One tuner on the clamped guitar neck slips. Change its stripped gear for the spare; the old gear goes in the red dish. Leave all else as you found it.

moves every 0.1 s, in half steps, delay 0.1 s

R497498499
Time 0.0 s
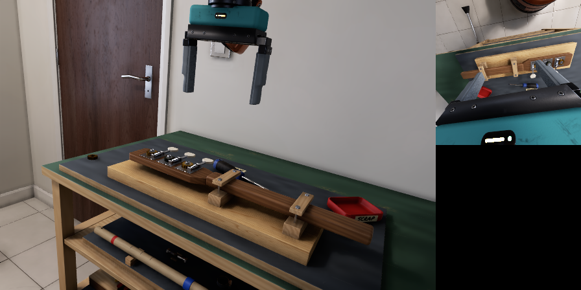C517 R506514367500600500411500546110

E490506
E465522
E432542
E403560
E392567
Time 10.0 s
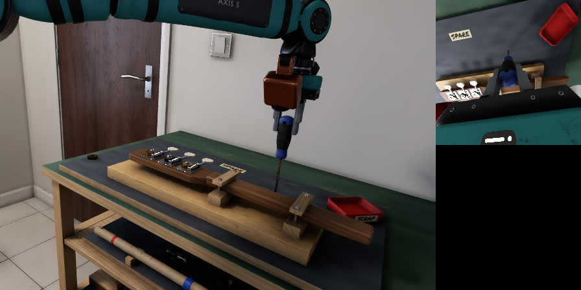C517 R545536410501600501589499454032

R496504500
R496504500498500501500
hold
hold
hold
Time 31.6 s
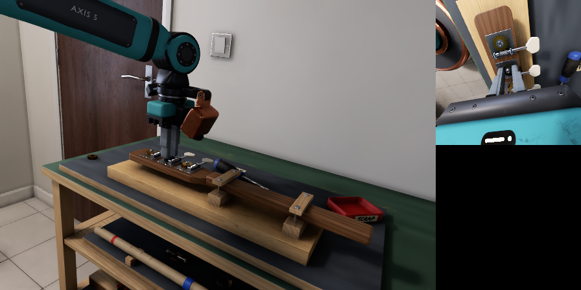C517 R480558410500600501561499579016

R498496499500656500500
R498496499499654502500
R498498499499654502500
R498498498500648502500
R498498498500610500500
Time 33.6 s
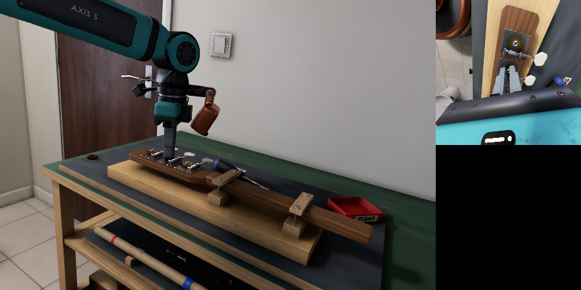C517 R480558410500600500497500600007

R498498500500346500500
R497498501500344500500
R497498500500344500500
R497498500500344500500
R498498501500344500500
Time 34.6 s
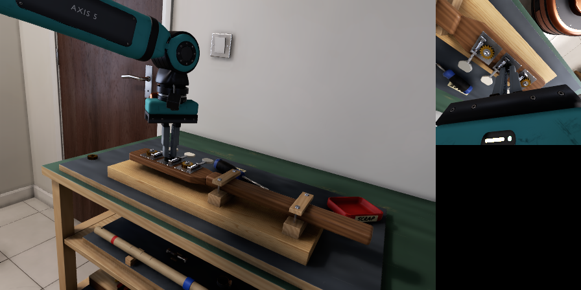C517 R480557410501600500414500449007

R497498500500346500500
R497498500500344500500
R497498499498344501500
R498498498498352500500
R498498500498390500500
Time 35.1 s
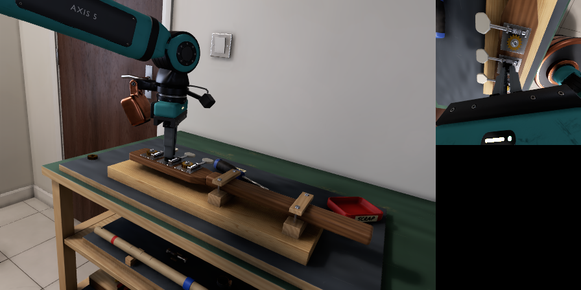C517 R480557410500600501499501400007

hold
R498498499500472500500
hold
hold
hold
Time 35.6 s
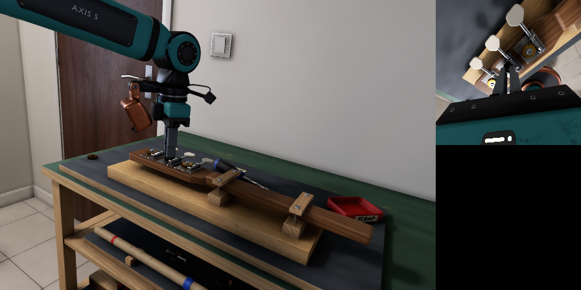C517 R480557410500600500545500411007

hold
R496498498500546500510
R496498498500592500509
R496498498500630500500
R498498499500648500500
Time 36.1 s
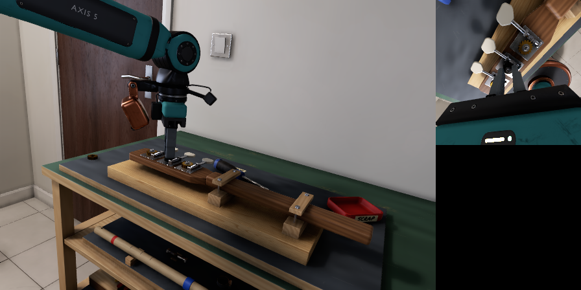C517 R480557410500600500521500402016

R498498500500652500500
R498498498500656500500
R498498499500656500500
R497498499502656499500
R497498500502656499500
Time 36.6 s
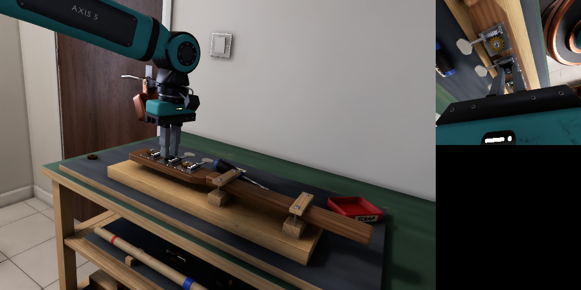C517 R480558410500600500428500430016

R497498500501654498500
R498498499500654500500
R498498499500656500500
R498496498502656500500
R498496498502656500500
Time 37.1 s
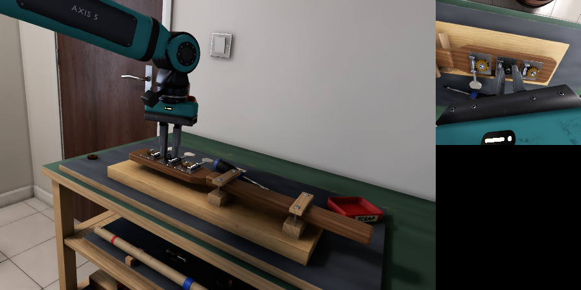C517 R480558410500600500403500526016

R497496499502656499500
R498498501500656500500
R500498500500656500500
R500498500500654500500
R498498499500654500500
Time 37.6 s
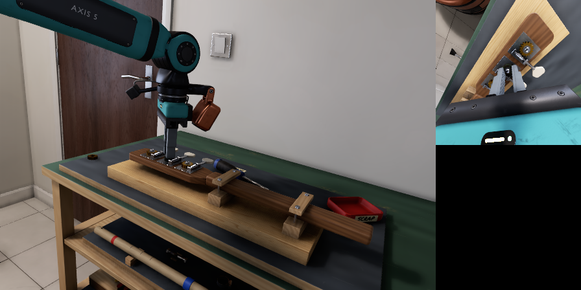C517 R480558410500600500473500596016

R498498500500654500500
R498498498500656500500
R500498498500656500500
R499498498500656500500
R499498498500656500500
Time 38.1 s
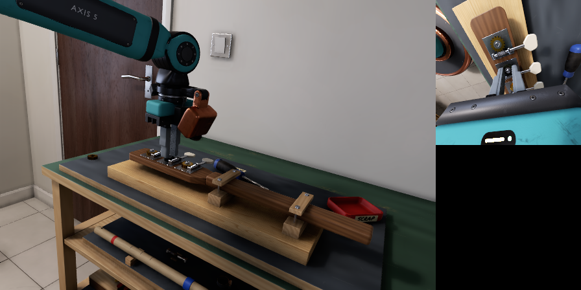C517 R480558410500600500569500573016

R498498499500656500500
R498496499500656500500
R498496499502656501500
R498496498502648500500
R498498498500610502500
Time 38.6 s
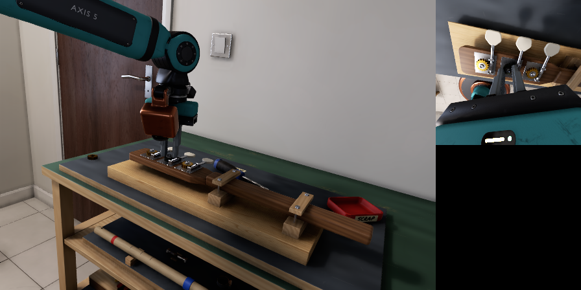C517 R480557410501600500598499478016

R497498499501556502484
R497498499500482500500
R497498499500418500500
R499498498500376500500
R497498499500354500500
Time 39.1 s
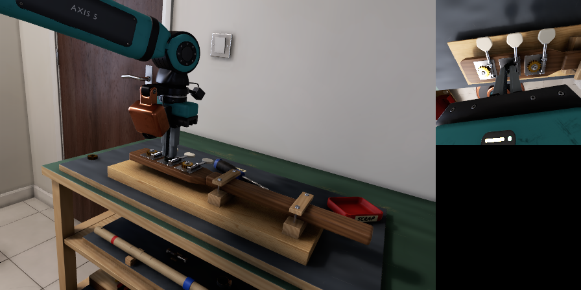C517 R480557410500600500594500467007

R498498499500348498500
R498498500500344498500
R498498500500344498500
R498498499501344498500
R498498499501344498500
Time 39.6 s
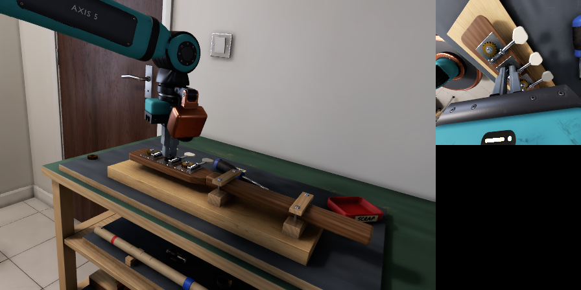C517 R480557410500600500578500562007

R497498500501346499500
R498498501500346500500
R498498501500344500500
R498498500500344500500
R498498500502344500500
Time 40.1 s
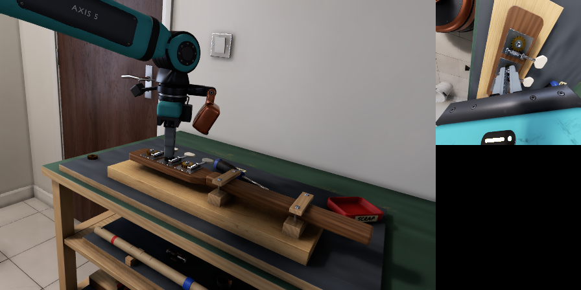C517 R480557410500600500487500599007

R498498500502344499500
R497498501503344499500
R497498500501344498500
R497498500500344500500
R497498499500346500500
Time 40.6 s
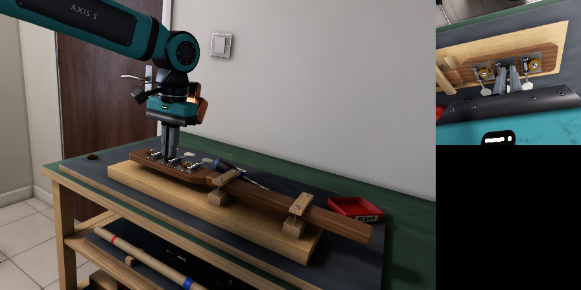C517 R480557410500600500408500539007

R498498501500346500500
R498498500500346500500
R496498500500344500500
R498498499500344500500
R497498501500344500500
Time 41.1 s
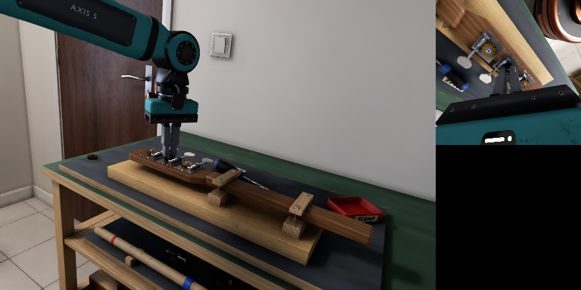C517 R480557410500600500419500441007

R497498500500344500500
R497498500500344500500
R497498499500344500500
R498498498500352500500
R498498498500390500500
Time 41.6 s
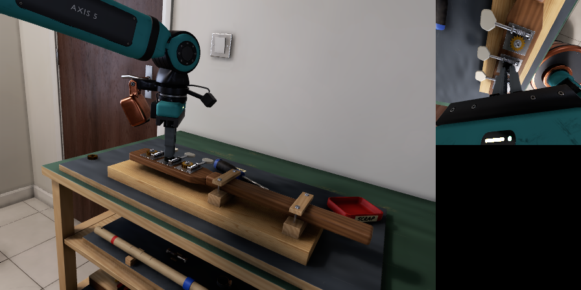C517 R480557410500600501509501400007

hold
R498498499498472499500
hold
hold
hold
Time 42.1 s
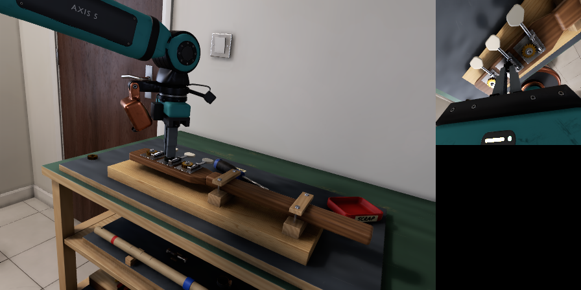C517 R480557410500600500546500411007

R496498498500546500510
R496498498500592500509
R496500498500632500500
R498498499500648500500
R498498500502652500500
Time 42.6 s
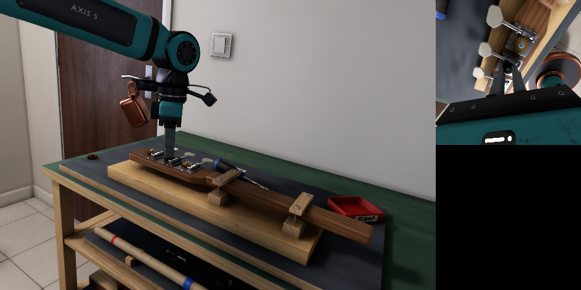C517 R480557410500600500502500400016

R498498498502654500500
R498498499502656499500
R497496499500656500500
R497496500500656500500
R497498500500656500500
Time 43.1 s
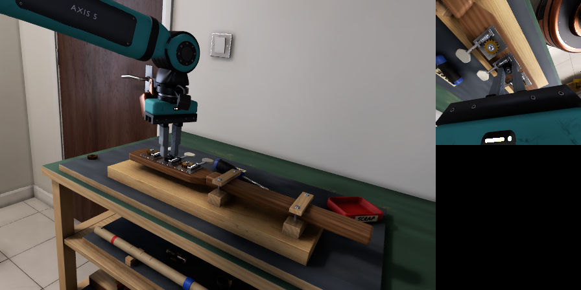C517 R480557410500600500416500446016

R498498499500656500500
R498498499502656501500
R498498500502654500500
R498498498500654500500
R497498499500654500500
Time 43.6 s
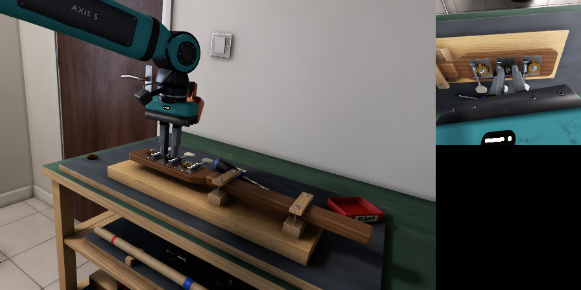C517 R480557410500600500411499545016

R499498498500656500500
R500496500500656500500
R498496499500656500500
R498496499500656500500
R498498500500656500500
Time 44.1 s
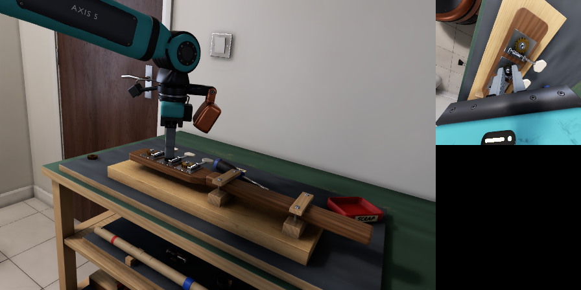C517 R480557410500600501493499600016

R498498498500656500500
R500498498500656500500
R499498498500656500500
R499498498500654500500
R498498499499654502500
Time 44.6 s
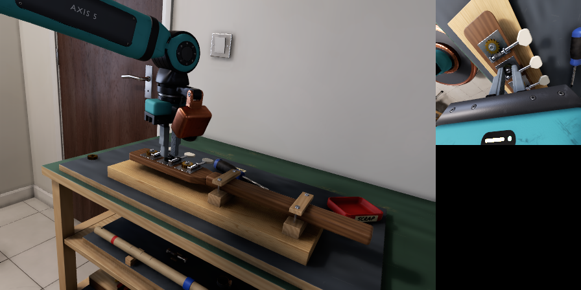C517 R480557410500600501582499557016

R498498499499654502500
R498498499499656502500
R498498498500648500500
R498496498500610500500
R497496499500558500484
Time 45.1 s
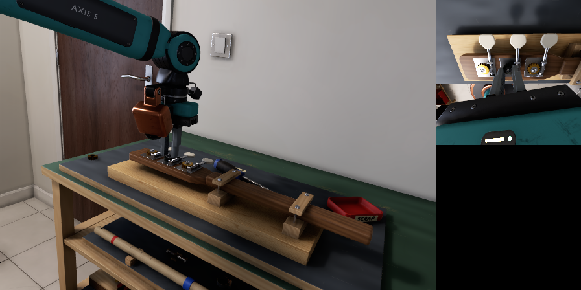C517 R480557410500600500592500460016

R497498499500482500500
R498498501500420500500
R498498501500376500500
R498498501500354500500
R498498501500346500500
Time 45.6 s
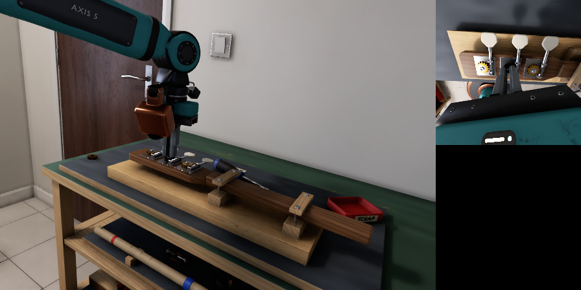C517 R480557410500600500599500484008

R498498500500344500500
R498498500500344498500
R497498501501344498500
R497498501501344498500
R497498500501344499500
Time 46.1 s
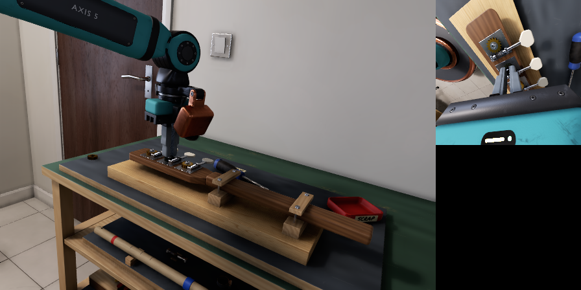C517 R480557410500600500564500577008

R498498501502344499500
R498498501500344500500
R498498500500344500500
R496498500500344500500
R496498499502344500500
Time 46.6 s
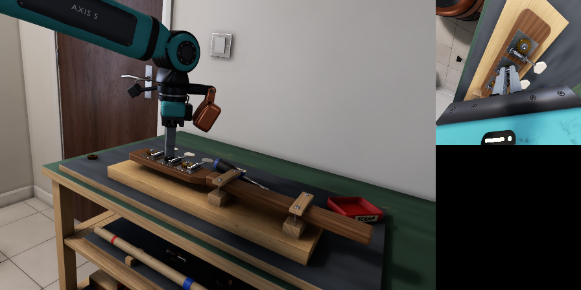C517 R480557410500600500467501594008

R496498500502344501500
R497498500500344500500
R497498500500344500500
R497498499500344500500
R497498499500344500500
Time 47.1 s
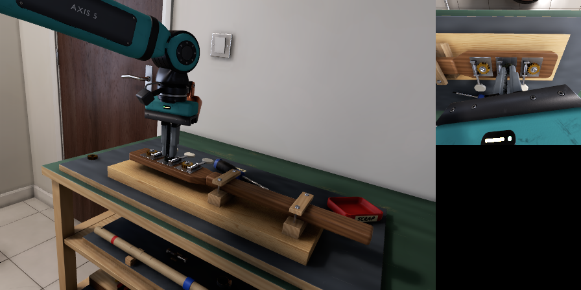C517 R480557410500600500402500520008

R498498498500344500500
R496498500500344500500
R496498499500344500500
R498498499500344500500
R499498499500344500500
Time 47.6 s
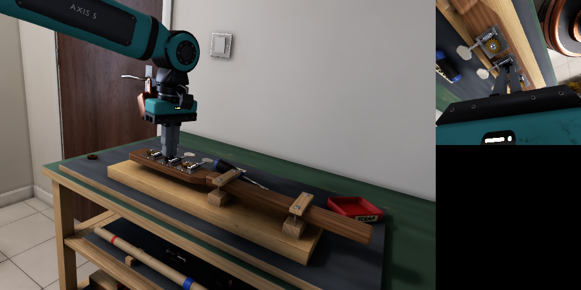C517 R480557410500600500433501426008

R499498498500344500500
R497498499499346498500
R498498498498352498500
R498498498498390498500
hold
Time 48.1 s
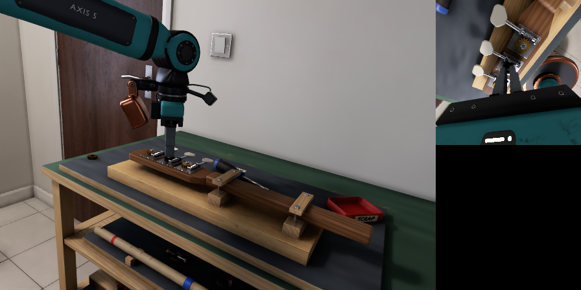C517 R480557410500600501528500404008

R498498499500472500500
hold
hold
hold
hold
R498498499500544500510
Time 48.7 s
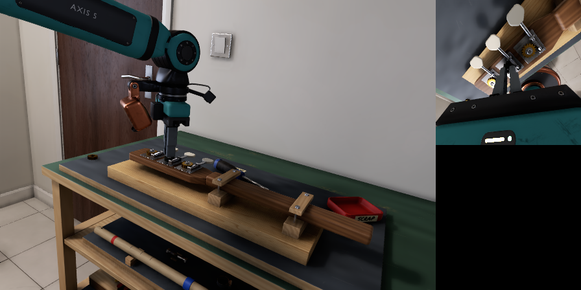C517 R480557410500600500546500411008

R498498499500588500508
R498500499500626500500
R498498499500642500500
R496498497500648500500
R498498498500650500500
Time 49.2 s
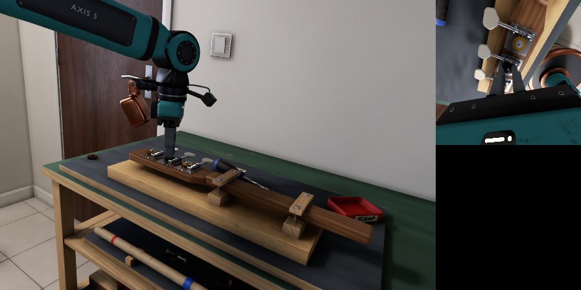C517 R480557410500600500495500400016

R498498499502650500500
R497498499502650499500
R497496500503650500500
R497496500502650501500
R498496499502648501500
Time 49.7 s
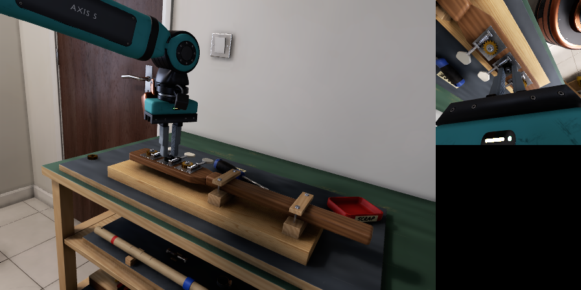C517 R480557410500600500413500450016

R498498499500648500500
R498498500500650500500
R498498500500650500500
R498498501500650500500
R499498498500650500500
